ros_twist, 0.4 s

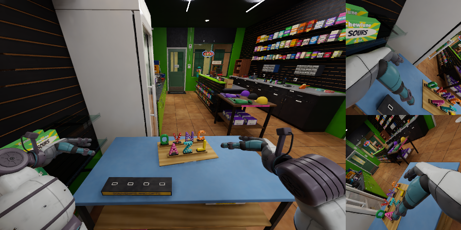R 663 -189 349, 65 67 -37, 65 -74 -20, 119, tips 21 -14 152, 30 130 154, 6 130 155. L 610 499 279, 63 -62 -48, -63 -76 16, 119, tips 21 14 152, 34 -130 154, 9 -130 154. Base. Head 9 24. Camera 221 14 663, 90 14 -41, 15 -99 0

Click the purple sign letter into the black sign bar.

right_twist: {linear: {x: 0.000, y: 0.000, z: 0.000}, angular: {x: 0.00, y: 0.00, z: 0.00}}
right_gripper: {position: 0.119}
right_thumb: {thumb_x: 0.000, thumb_y: 0.000, thumb_z: 0.000}
right_index: {index_x: 0.000, index_y: 0.000, index_z: 0.000}
right_middle: {middle_x: 0.000, middle_y: 0.000, middle_z: 0.000}
left_twist: {linear: {x: 0.000, y: 0.000, z: 0.000}, angular: {x: 0.00, y: 0.00, z: 0.00}}
left_gripper: {position: 0.119}
left_thumb: {thumb_x: 0.000, thumb_y: 0.000, thumb_z: 0.000}
left_index: {index_x: 0.000, index_y: 0.000, index_z: 0.000}
left_middle: {middle_x: 0.000, middle_y: 0.000, middle_z: 0.000}
cmd_vel: {linear: {x: 0.094, y: -0.167}, angular: {z: 0.248}}
head: {pan: 0.00, tilt: 0.00}
